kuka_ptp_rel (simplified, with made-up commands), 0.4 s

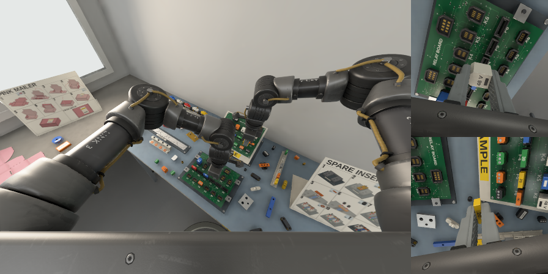R joints 96 25 -113 100 -69 2 98, 520 -197 193, 0 -1 -100, 91 -41 1, 8. L joints 84 -11 -111 93 -70 -7 79, 391 -51 117, 0 0 -100, -91 42 0, 27. Torso joints 901. Base. Head 0 52. Camera 125 3 739, 62 0 -79, 0 -100 0

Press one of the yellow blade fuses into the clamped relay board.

R: PTP_REL {A1 0.06, A2 -0.63, A3 0.09, A4 -0.01, A5 -0.31, A6 -0.01, A7 0.61}
R: GRIP(0.0)
L: PTP_REL {A1 0.02, A2 0.75, A3 0.05, A4 0.95, A5 0.19, A6 -0.41, A7 0.12}
L: GRIP(0.0)
SET_base({forward 7.0, left -0.5, turn_left -9.27})
